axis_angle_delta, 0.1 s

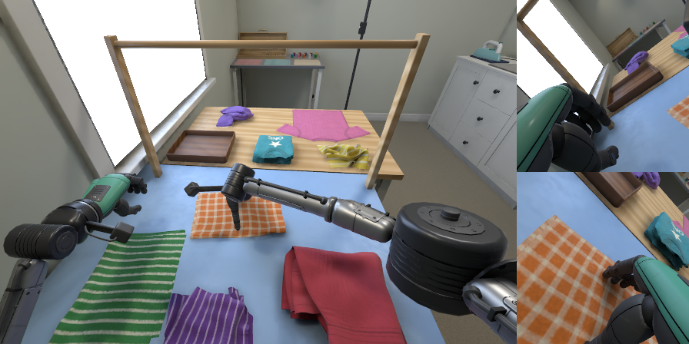R 615 123 794, 2 0 -100, 98 18 2, 96, tips 16 -11 123, 21 104 125, 4 104 125, -13 105 122, -27 102 104. L 528 342 905, 56 3 -82, -82 -2 -57, 26, tips 15 -26 124, 21 -68 125, 4 -67 125, -12 -68 121, -28 -70 109. Base. Head 6 29. Camera 157 9 1286, 79 9 -60, 10 -100 -2

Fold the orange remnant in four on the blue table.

right position: 0.2 -0.4 -0.1; rotation: 0.00 0.01 1.00 6.7; thumb: 0.0 0.0 0.0; index: 0.0 0.0 0.0; middle: 0.0 0.0 0.0; ring: 0.0 -0.1 0.0; little: 0.0 0.2 0.0
left position: 0.0 0.0 0.0; gripper: 2.7; thumb: 0.0 0.0 0.0; index: 0.0 0.0 0.1; middle: 0.0 0.0 0.0; little: 0.0 0.0 0.0
base: 0.0 0.0 0.0
